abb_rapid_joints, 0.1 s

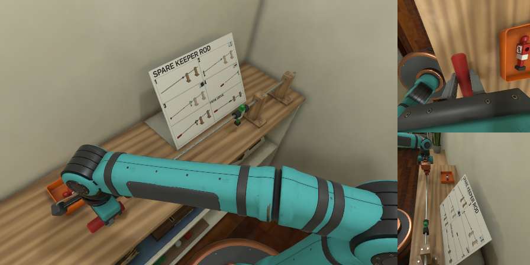R joints -30 -14 119 0 75 120, 448 224 85, 0 0 -100, 100 1 0, 28. Base. Camera 100 322 799, 41 -52 -75, -71 -70 10
MoveAbsJ [-30.0,-13.7,118.8,0.0,74.7,119.6], vmax, fine, tool0;
g_MoveTo 27.7;
Set_base [0.0,0.0,0.0];

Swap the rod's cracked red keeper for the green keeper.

MoveAbsJ [-26.3,-15.3,116.9,-0.2,78.3,116.0], vmax, fine, tool0;
g_MoveTo 0.3;
Set_base [-0.1,-0.2,0.0];
